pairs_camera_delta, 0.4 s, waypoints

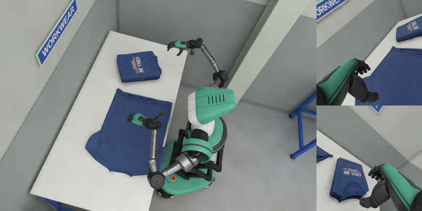R 117 -417 2064, -45 39 81, -86 -45 -26, 70, tips 15 4 124, 21 90 125, 4 89 125, -12 90 121, -28 92 108. L -141 108 1753, -28 37 89, 73 68 -5, 70, tips 14 -4 124, 21 -89 126, 4 -89 126, -12 -90 121, -28 -91 109. Base. Camera 2623, 12 -52 -85

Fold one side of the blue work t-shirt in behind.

R: position x=+0 y=+0 z=+0 grip=+1 thumb thumb_x=+0 thumb_y=+0 thumb_z=+0 index index_x=+0 index_y=+0 index_z=+0 middle middle_x=+1 middle_y=+0 middle_z=-1 ring ring_x=+0 ring_y=+0 ring_z=+0 little little_x=+0 little_y=+0 little_z=+0 | L: position x=-44 y=+62 z=-27 rotation rx=-0.8 ry=-4.0 rz=-9.4 thumb thumb_x=+1 thumb_y=+1 thumb_z=-1 index index_x=-1 index_y=-1 index_z=+0 middle middle_x=+0 middle_y=+0 middle_z=+0 ring ring_x=+0 ring_y=+0 ring_z=+1 little little_x=+0 little_y=+0 little_z=+0 | base forward=+0 left=+0 turn_left=+0.0
